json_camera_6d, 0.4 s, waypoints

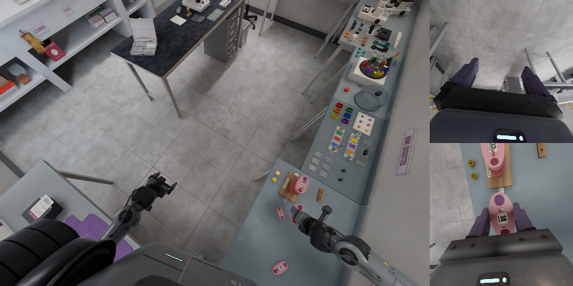R 400 332 713, 17 6 98, 86 48 -18, 51. L -254 194 784, 9 -8 99, -86 -50 4, 94. Base. Camera 985, 0 -36 -93
{"right": {"position": [0.400, 0.332, 0.713], "rotation": [0.477, -0.878, -0.033, 0.862, 0.475, -0.177], "gripper": 0.051}, "left": {"position": [-0.254, 0.194, 0.784], "rotation": [-0.498, 0.860, 0.114, -0.863, -0.504, 0.040], "gripper": 0.094}, "base": [0.000, 0.000, 0.000]}

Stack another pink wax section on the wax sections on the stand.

{"right": {"position": [0.458, 0.237, 0.730], "rotation": [0.500, -0.866, -0.030, 0.848, 0.496, -0.188], "gripper": 0.041}, "left": {"position": [-0.254, 0.194, 0.784], "rotation": [-0.498, 0.860, 0.113, -0.863, -0.504, 0.040], "gripper": 0.094}, "base": [0.000, 0.000, 0.000]}
